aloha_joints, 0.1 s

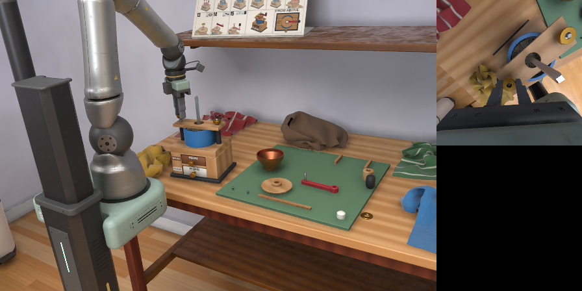R joints 56 1 61 130 -1 49 35, 376 27 212, 0 0 -100, -50 -87 0, 26. Torso joints 511. Base. Camera -669 -827 649, 76 52 -39, 53 -84 -8
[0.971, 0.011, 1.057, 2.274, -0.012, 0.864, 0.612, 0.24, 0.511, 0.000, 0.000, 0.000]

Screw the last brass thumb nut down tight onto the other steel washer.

[0.965, 0.027, 1.057, 2.280, -0.029, 0.850, 0.629, 0.00, 0.511, 0.000, 0.000, 0.000]
